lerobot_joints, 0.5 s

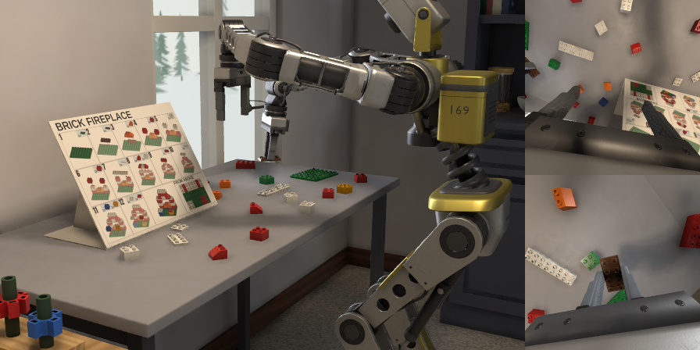R joints 96 22 -107 78 -83 70 11, 533 -84 77, 10 8 -99, 68 -73 1, 31. L joints 107 38 -92 84 -77 100 -132, 493 193 239, 0 0 -100, 0 100 0, 110. Torso joints 309. Base. Camera -439 1731 479, 47 -86 -22, -88 -48 0
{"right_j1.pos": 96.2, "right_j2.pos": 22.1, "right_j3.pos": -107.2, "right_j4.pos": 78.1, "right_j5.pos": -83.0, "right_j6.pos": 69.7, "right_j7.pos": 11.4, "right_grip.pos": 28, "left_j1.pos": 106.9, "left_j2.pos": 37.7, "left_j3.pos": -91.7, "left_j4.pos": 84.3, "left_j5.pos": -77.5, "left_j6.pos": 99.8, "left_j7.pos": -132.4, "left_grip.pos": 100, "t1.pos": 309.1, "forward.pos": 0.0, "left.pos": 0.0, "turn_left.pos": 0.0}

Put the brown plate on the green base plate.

{"right_j1.pos": 97.7, "right_j2.pos": 45.5, "right_j3.pos": -108.5, "right_j4.pos": 107.3, "right_j5.pos": -86.8, "right_j6.pos": 69.5, "right_j7.pos": -15.1, "right_grip.pos": 19, "left_j1.pos": 106.9, "left_j2.pos": 37.7, "left_j3.pos": -91.7, "left_j4.pos": 84.3, "left_j5.pos": -77.5, "left_j6.pos": 99.8, "left_j7.pos": -132.4, "left_grip.pos": 100, "t1.pos": 309.1, "forward.pos": -0.3, "left.pos": 0.0, "turn_left.pos": 0.0}
